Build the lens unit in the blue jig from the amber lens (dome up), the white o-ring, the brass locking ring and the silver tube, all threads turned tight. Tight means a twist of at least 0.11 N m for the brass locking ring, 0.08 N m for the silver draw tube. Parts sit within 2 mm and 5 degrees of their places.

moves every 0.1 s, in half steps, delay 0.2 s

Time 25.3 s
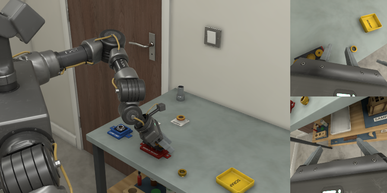C527 R523733476523568570579529446110e478706375 L526702532566575507511500401043e472621583

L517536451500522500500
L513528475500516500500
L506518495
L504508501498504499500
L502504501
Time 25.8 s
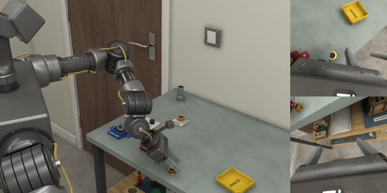C527 R523733476523568570579529446110e478706375 L530709520566575497495500400043e474629579

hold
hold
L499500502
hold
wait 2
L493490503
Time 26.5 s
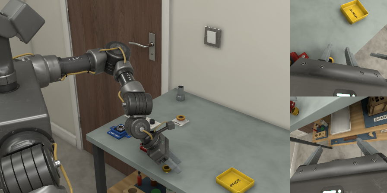C527 R523733476523568570579529446110e478706375 L530710521567574496494500400043e474630581

L481480506500498500500
L457480516500496500500
L437488524502496501500
L433502526502496501500
L444510524500496503500
L470516515499496502500
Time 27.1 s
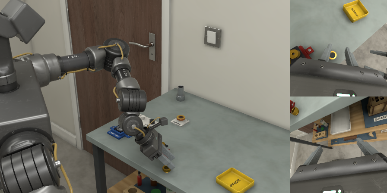C527 R523733476523568570579529446110e478706375 L521706524567575498496500400043e472627584

L493516507
L504512501
hold
hold
L500500500
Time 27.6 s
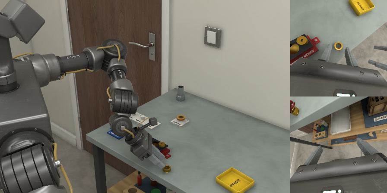C527 R523733476523568570579529446110e478706375 L516710527566575499499500400043e470629585

hold
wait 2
L507508500
L516516499
L520522499
L520520499
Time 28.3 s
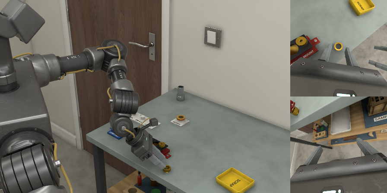C527 R523733476523568570579529446110e478706375 L517711527566575499499500400043e470631586

L516516499
L510510500
hold
hold
L500500500
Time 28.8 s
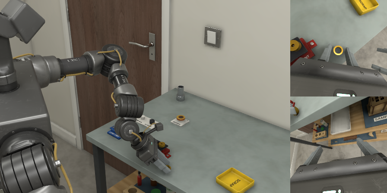C527 R523733476523568570579529446110e478706375 L521715526566575499499500400043e469634586

hold
hold
L500500500500500500480
hold
hold
hold
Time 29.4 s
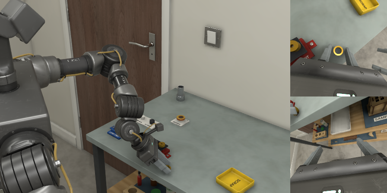C527 R523733476523568570579529446110e478706375 L521715526566575499499500400030e469635586

hold
L500500500500500500491
L499488502500496500500
L501470506500492500500e516466484
L501448523500488500500
L502432553502482501500
L493430586502476501500
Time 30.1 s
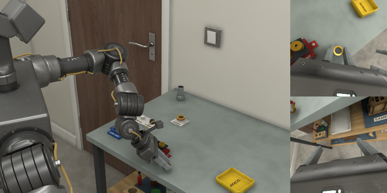C527 R523733476523568570579529446110e478706375 L521710528566575502503500400029e471629585

L483440615500474500500
L467456626500474500500e430454571
L452468630500474500500e421464574
L437478624502474501500e417476569
L425486616502474501500e409486566
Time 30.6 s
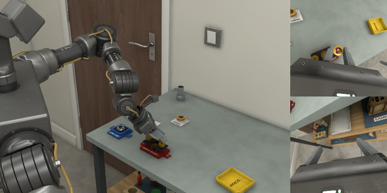C527 R523733476523568570579529446110e478706375 L515696555564575516524500403029e458616599

L414492611500474500500e407490562
L404502601500476500500
L395510593500474500500
L389522581502474501500
L399534563502474501500
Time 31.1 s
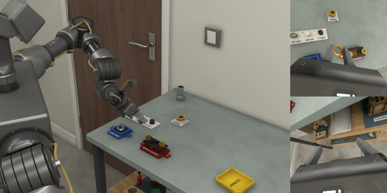C527 R523733476523568570579529446110e478706375 L493695582559575529545499411029e433615614

L417548544502474501500e484522506
L447550526500478500500e522506493
L475542512500486500500e545500485
Re503504500 L495526504500492500500e540500484
L500512500
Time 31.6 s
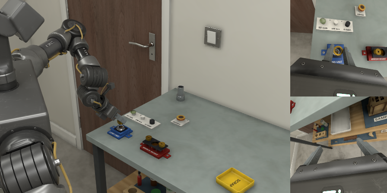C527 R523733476523568570579529446110e478706375 L475705592553575540561500421029e429618616

L500502500500498500500
hold
hold
hold
hold
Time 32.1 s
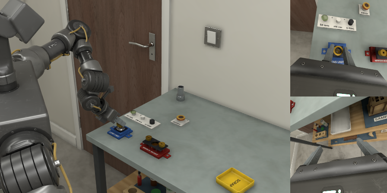C527 R523733476523568570579529446110e478706375 L475707593552575541563500422029e432619615

hold
L500504500
L501508498
L501508498
hold
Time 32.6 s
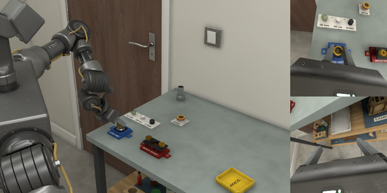C527 R523733476523568570579529446110e478706375 L475708592552575541563500422029e432619615

L500502500
hold
hold
L500502500500500500513
hold
hold
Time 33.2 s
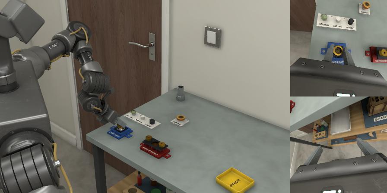C527 R523733476523568570579529446110e478706375 L475708592552575541563500422029e432620615

hold
L499500502498500503500
L497500500491500513500
L497502498480500525500
L497504498471500538500
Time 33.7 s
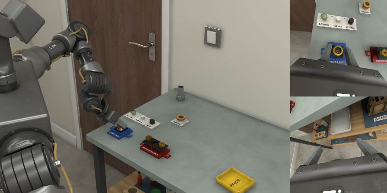C527 R523733476523568570579529446110e478706375 L475708593550576541563500422042e429620616

L498504496463494542500
L496502495452468540500
L495504494447434534500
L495502497452408530500e516488494
L495504497462396527500
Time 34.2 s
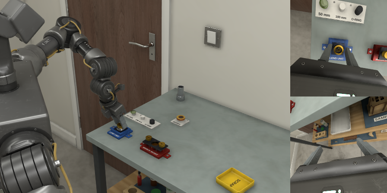C527 R523733476523568570579529446110e478706375 L475709592520596518573497432042e423615618

L497502498477388515500
L498502496491382506500e506506499
L498500499499380502500
L498500499500380500500
L500500500500382500500e495506504
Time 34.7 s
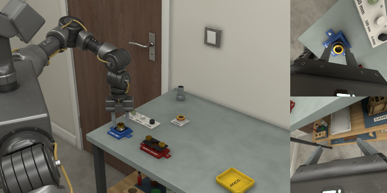C527 R523733476523568570579529446110e478706375 L474710591500600501598500520042e426615617

L500500500500380500500
L500500500500382500500
L498500499500388500500e496508502
L498500499500426500500
L500500500500468500500
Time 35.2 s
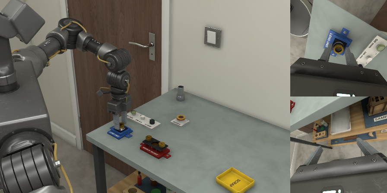C527 R523733476523568570579529446110e478706375 L474710591500600500533500594042e425618618

hold
hold
hold
L500498500500502500480
hold
hold
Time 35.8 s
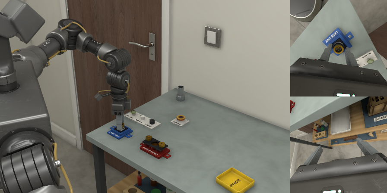C527 R523733476523568570579529446110e478706375 L474710591500600500511500599042e425618618

hold
hold
hold
L500502500500524500492
L500504500500568500500
L498506499500604500500e504492498
